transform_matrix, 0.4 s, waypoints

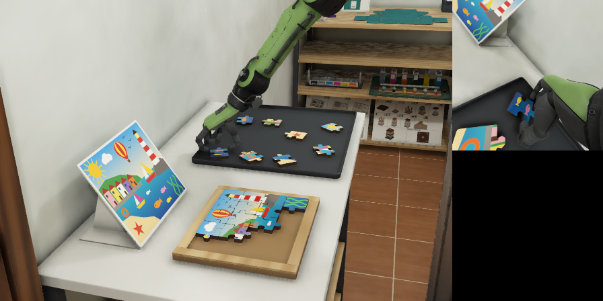R 75 -721 11, -1 1 -100, 46 -89 -1, 34, tips 15 13 110, 15 81 111, 7 43 74, -10 40 66. Base. Camera 1339 -157 623, -84 -36 -40, -38 92 -3
matrix: 0.888 0.460 -0.012 0.075 0.460 -0.888 0.009 -0.721 -0.007 -0.013 -1.000 0.011; gripper: 0.034; thumb: 0.015 0.013 0.110; index: 0.015 0.081 0.111; middle: 0.007 0.043 0.074; ring: -0.010 0.040 0.066
base: 0.000 0.000 0.000

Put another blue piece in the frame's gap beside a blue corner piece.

matrix: 0.888 0.460 -0.008 0.075 0.460 -0.888 0.007 -0.721 -0.003 -0.010 -1.000 0.008
